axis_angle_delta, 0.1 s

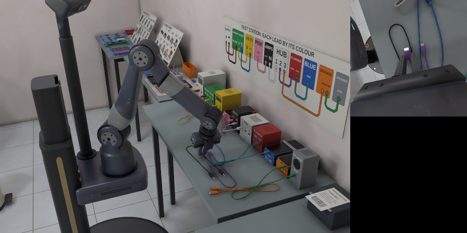R 399 -116 831, 0 42 -91, 100 -2 -1, 15. Base. Camera -89 -1303 1638, 27 85 -45, 95 -32 -4

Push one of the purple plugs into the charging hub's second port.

position: 0.6 -0.1 3.8; rotation: 0.00 0.03 -1.00 1.0; gripper: 0.0
base: 0.0 0.0 0.0
